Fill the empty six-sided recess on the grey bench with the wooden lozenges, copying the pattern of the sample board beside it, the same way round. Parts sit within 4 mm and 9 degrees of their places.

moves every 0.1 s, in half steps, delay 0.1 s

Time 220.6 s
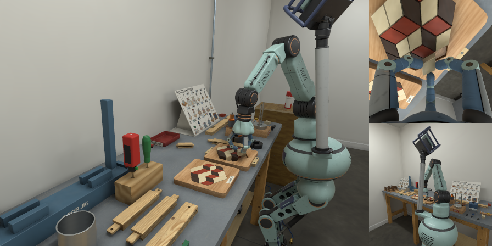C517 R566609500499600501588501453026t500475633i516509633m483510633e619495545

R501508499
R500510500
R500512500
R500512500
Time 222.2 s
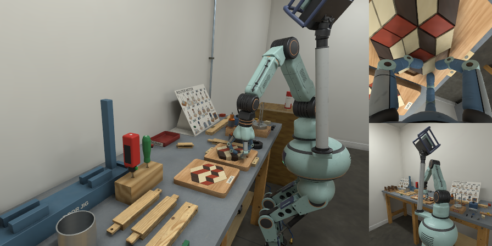C517 R566615500498600503588503452029t500474633i517510633m482510633e617497543

R500494500t500490501i510506500m491505500
R501488501t500492500
R504476513500502500500t500499499
R509464527500506500500i502501499
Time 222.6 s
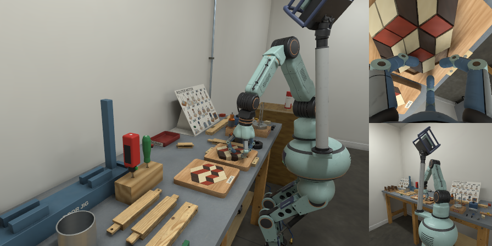C517 R567612501498600503587503452046t500466633i526515633m474515633e618495544

R514452550500514500500
R519442570500522500500t500502500
R524440587500530500500t500501500
R528444600500536500500
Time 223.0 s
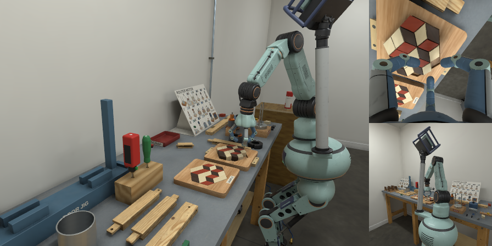C517 R571601515498600502579503439045t500470633i526515632m474515633e628487556

R526448610500540500500
R526454613501544499500
R525460617501548499500
R523464618503552500500
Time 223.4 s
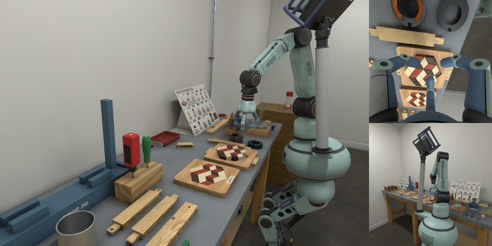C517 R577591540498600502555503417045t500470633i526515632m474515633e643481569

R522468620503554500500
R523472621500556500500
R522476622500556500500
R522480622501558499500
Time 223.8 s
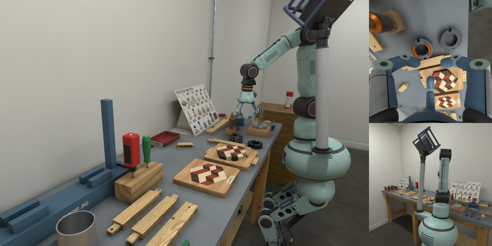C517 R582584566498600501517501401045t500470633i526515632m474515633e657478573

R523484621501558499500
R524490622503556500500
R527494623503554500500
R530498623501554499500
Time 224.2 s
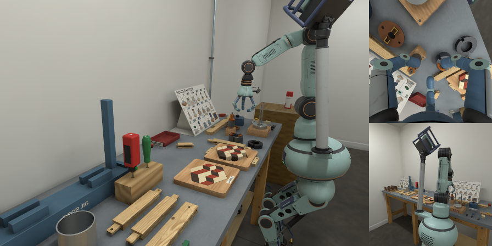C517 R587582592499600501475501403045t500470633i526515632m474515633e661478571

R536504623501552499500
R540510619501550499500
R547516615501548499500
R555522611501544499500
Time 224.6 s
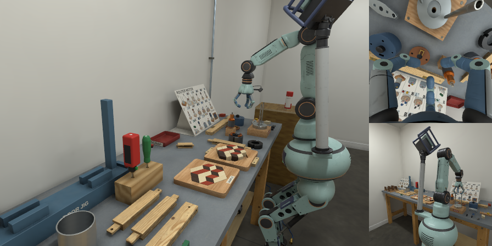C517 R596584617500600500441499419045t500470633i526515632m474515633e656478572

R562528607501538499500
R568532601501532499500
R575538594501524499500
R581544586501518499500
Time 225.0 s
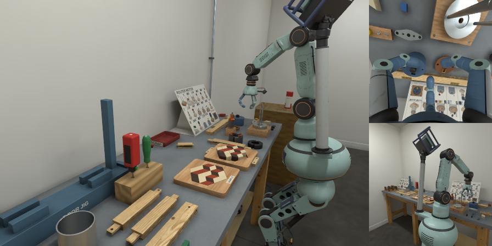C517 R610590639499600499423499436045t500470633i526515632m474515633e650480580

R588548576
R593552569
R594556562
R595560554
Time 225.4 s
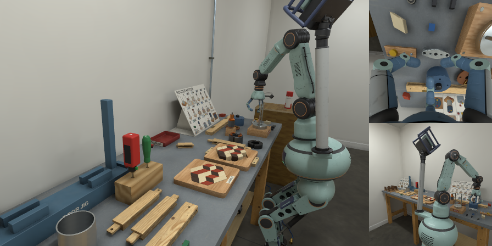C517 R630601654499600499421499439045t500470633i526515632m474515633e648483591

R586558539
R574552529
R557544520
R542536513
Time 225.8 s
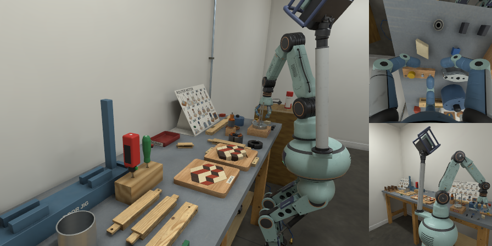C517 R646613661499600499421499439045t500470633i526515632m474515633e650487603

R528524507
R516516502
R506508500
R501504501
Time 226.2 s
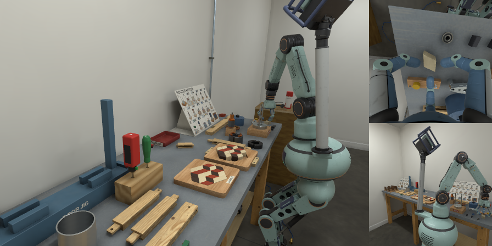C517 R650616662500600500421500439045t500470633i526515632m474515633e650488606

hold
hold
hold
R500510500t500503500i496498500m505497499
R501520501500502500500
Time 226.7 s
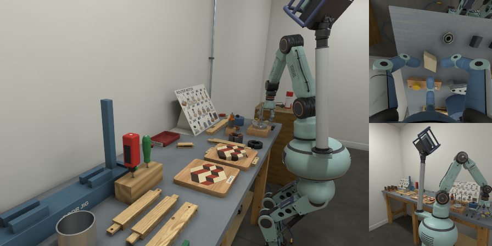C517 R650617662500600500421500439043t500470633i526514632m474514633e650488607

R501516501t500506500i496498500m505497499
Rt500505500i496498500m505498500
R499500499t500504500i496498500m504498500
Rt500503500i496498500m504498500
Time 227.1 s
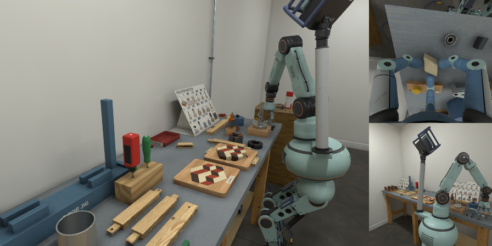C517 R650619663500600500421500439032t500476633i521512632m480512632e650489609

Rt500503500i496498500m504497500
Rt500503500i496498500m504498500
Rt500500499i498498499m502499499
Rt500500498i497498497m503499497
Rt500501498
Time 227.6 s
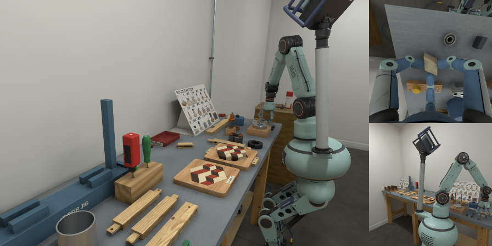C517 R650619663500600500421500439028t500477633i519511633m482510633e650489608

R500500500
R494490497
R489478491
R482466487500502500500i496499499m503500499
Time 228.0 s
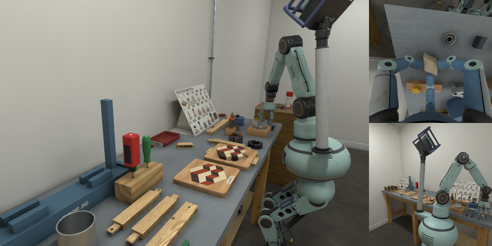C517 R649618662500600500421500439028t500477632i520511632m482510632e650488606

R472456482500508500500
R460444475500514500500
R447434467500518500500i496498498
R433426458500526500500
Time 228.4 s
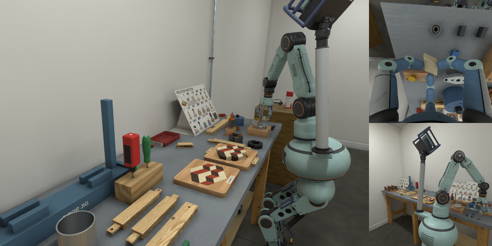C517 R642607657500600500416500445028t500477632i519511633m482510632e650483594

R421424448500532500500
R411428441499536501500
R407436436499538501500t500501500
R404446433499542501500
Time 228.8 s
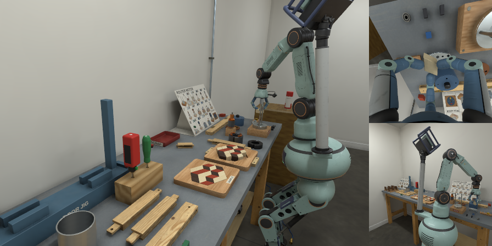C517 R622590643501600501404501471028t500477632i520511633m482510632e652479578

R403454429499544501500
R406462421499546501500
R411470414499548501500
R418476404499550501500
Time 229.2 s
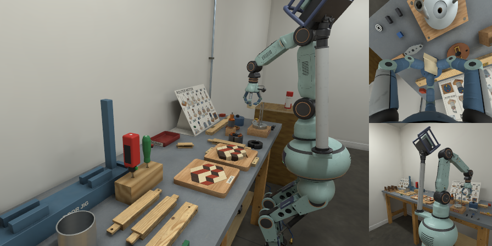C517 R602581626501600501400501505028t500477632i520511633m482510632e656478572

R428484397499548501500
R440492389498550504500
R451502384497552503500
R461508377499552501500
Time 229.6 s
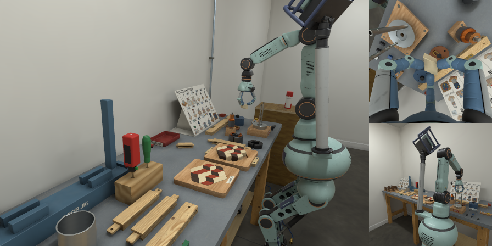C517 R590579606501600501407500537028t500477632i520511633m482510632e659478571

R467514374499550501500
R473518375497550503500
R476522375497552503500
R477526373499552501500
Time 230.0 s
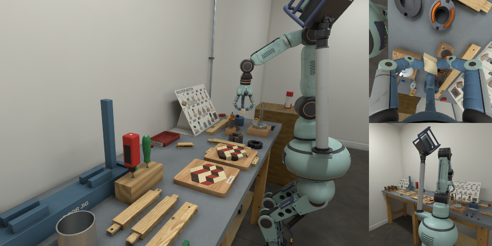C517 R584582579501600501428499569028t500477632i520511633m482510632e658478573

R479530372497548500500
R480534373496546501500
R481538375496544501500
R480540376499540501500i495498497
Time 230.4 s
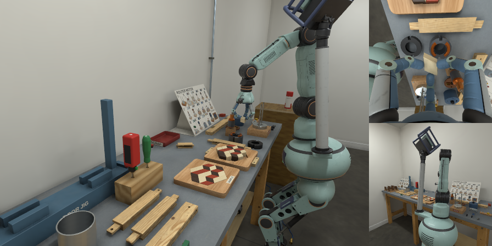C517 R579588552501600501457499590028t500477632i520511633m482510632e647480571

R480542376499538501500
R481546378497536500500
R481548383497532500500
R483548395499526501500
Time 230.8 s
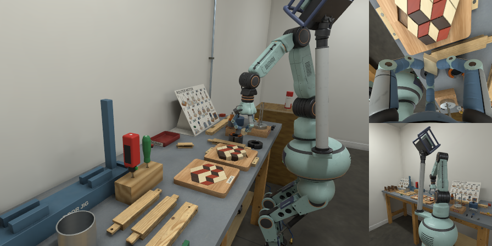C517 R575598523501600501486499599028t500477633i519511632m482510632e632485560

R487546410499520501500
R492540433496512501500
R494534450
R498524469499502501500
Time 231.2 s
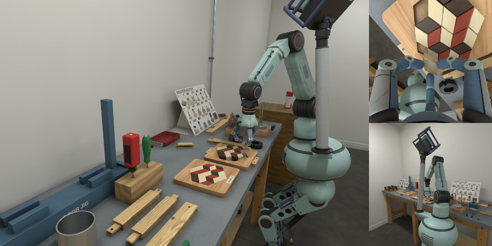C517 R573606509501600501496499600028t500477633i519511632m482510632e624490551

R499514482i496499498m502500499
R499508493
R500504497
Ri496498498
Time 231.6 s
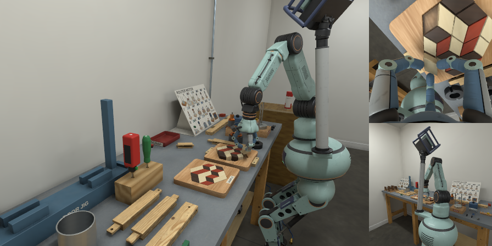C517 R572609505500600500496500600028t500477632i519511632m482510632e623491549

hold
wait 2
R501504499497502503500t500500499
R503508500
R501510501
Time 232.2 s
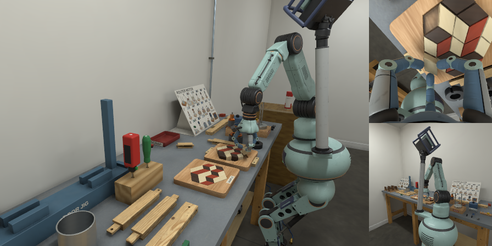C517 R573610505499600499497501600028t500477632i519511632m482510632e623491549

R500510500t500501500
R499510499
R500512500
R500512500
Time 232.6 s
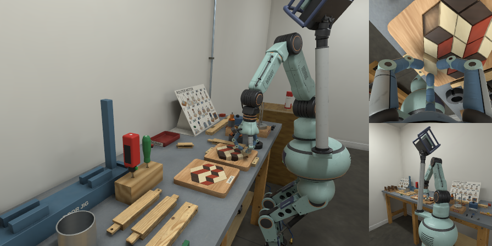C517 R573612505499600499497501600028t500477632i519511632m482510632e622492548

R500510500
R500510500
R499510501
R499508501
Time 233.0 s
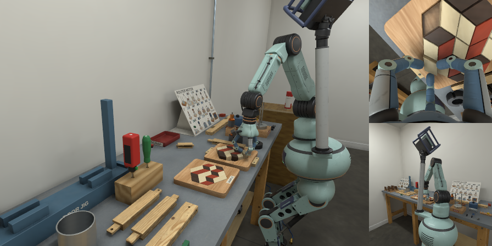C517 R573614505499600499497501600028t500477632i519511632m482510632e620493547

hold
hold
hold
Rt500501500i498499499m501500500
R500502500t500499500i501500500m499500500
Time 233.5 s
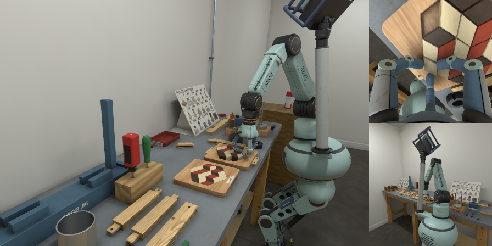C517 R573615505499600499497501600028t500477633i519511632m482510632e620493547

R500500500t500497500i502501500m498501500
R500496500t500495500i504503500m496503500
R501488501t500494500i507504500m492505500
R502476514
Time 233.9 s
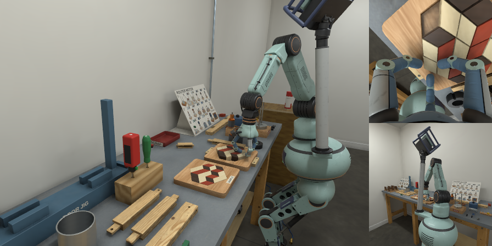C517 R573614505499600499497501600037t500472633i523513632m478512633e621493548

R503462530
R503450552
R501442574
R498440595500498500500
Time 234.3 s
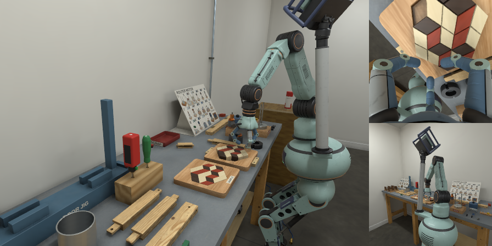C517 R573602519499600499497501600045t500470633i527515632m473515633e628487556

R497442610501496499500
R498446617
R495452620501498499500
R495456623503496500500
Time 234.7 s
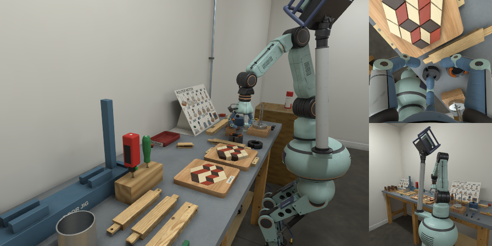C517 R572592541499600498495502600045t500470633i527515632m473515633e640482568

R496460622
R496462624503496497500
R496466627503496497500
R497472629503496500500
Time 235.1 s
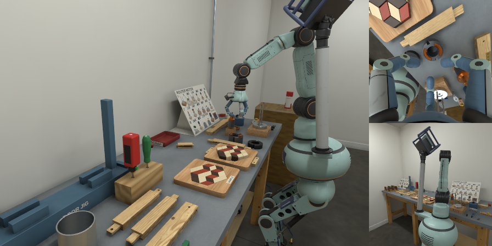C517 R572584567500600498492502600045t500470633i527515632m473515633e648480573

R499478630503496500500
R502484630504496499500
R502490633504496499500
R502496633501496499500
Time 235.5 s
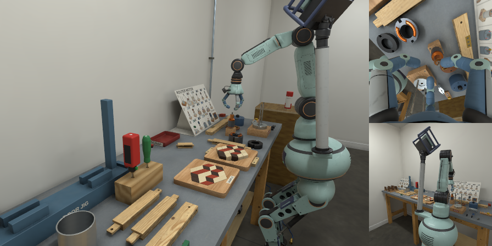C517 R572580596500600499489501599045t500470633i527515632m473515633e647480575

R503502632501496499500
R503510632503494500500
R503516632
R503522632503496500500
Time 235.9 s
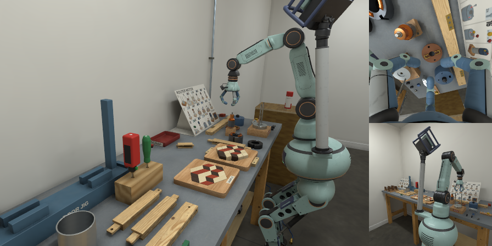C517 R573581623500600499485501599045t500470633i527515632m473515633e640483582

R503528632501496499500
R503532629503496497500
R503538629503496500500
R505542625503496500500
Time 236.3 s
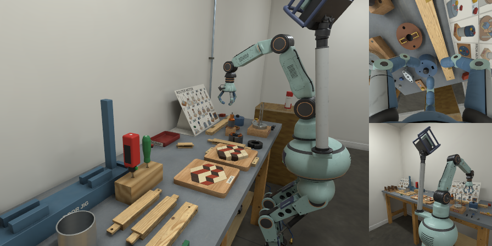C517 R573587651500600499482501598045t500470633i527515632m473515633e630491597

R505546625503496500500
R503552623503496500500
R502556622
R503562620503498500500
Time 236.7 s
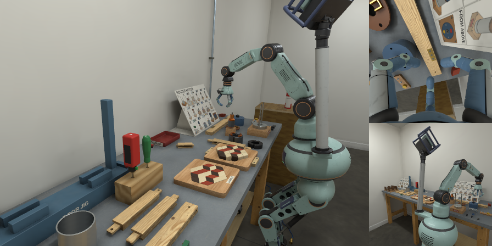C517 R574597678501600499480501598045t500470633i527515632m473515633e623504614

R502564616
R501562603501498501500
R500556585501498501500
R499548564
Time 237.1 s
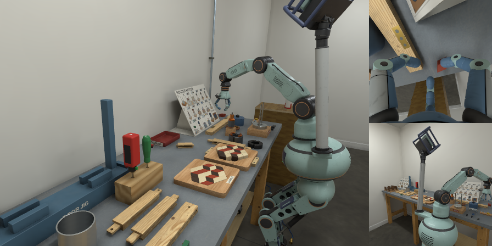C517 R575610700501600499478501598045t500470633i527515632m473515633e620523631

R499538545
R498526530
R498518518
R500510508
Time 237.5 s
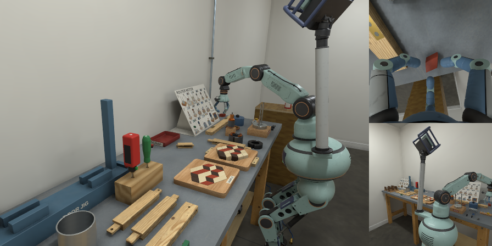C517 R575616707500600499478501598045t500470633i527515632m473515633e619532636

R500504503
hold
hold
R500510503500498500500t500503500i496498500m504498500
R501520504
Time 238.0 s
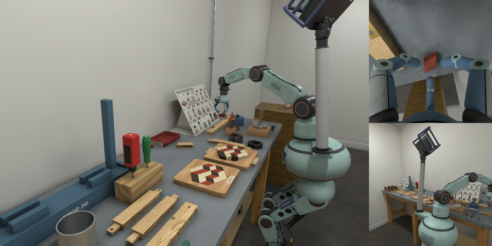C517 R575617708500600500478500597042t500471633i525514632m475514633e619533636

R501518504t500506500i496498500m504498500
Rt500505500i496498500m504498500
Rt500504500i496498500m504498500
Rt500503500i496498500m504498500
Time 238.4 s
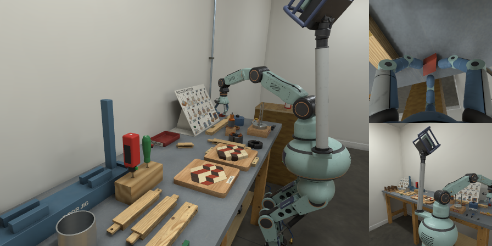C517 R575619708500600500478500597031t500477633i520511632m480512633e619535637

Rt500503500i496498500m504497500
Rt500503500i496498500m504497500
Rt500500499i498499499m502499499
Rt500501498i497498497m503498497
hold
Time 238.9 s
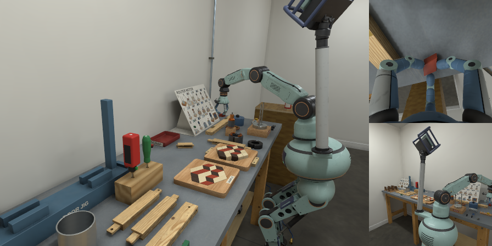C517 R575619708500600500477500597028t500477632i518511633m482511633e619535637

R499500499t500503499i497497498m504497498
R499490493m503498499
R499478487
R499464479i498497499m502497499
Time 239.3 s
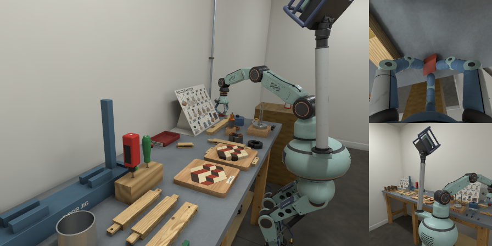C517 R575617707500600500477500597027t500477633i517511632m483511632e619532636

R498454469
R497444453
R496434438500500500500
R491430418
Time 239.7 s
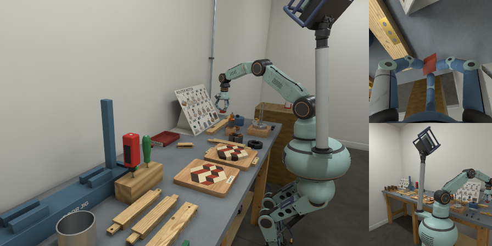C517 R574605697500600500477500597027t500477633i517510632m483511633e621519627

R483434400
R478446392
R472454386
R468462382
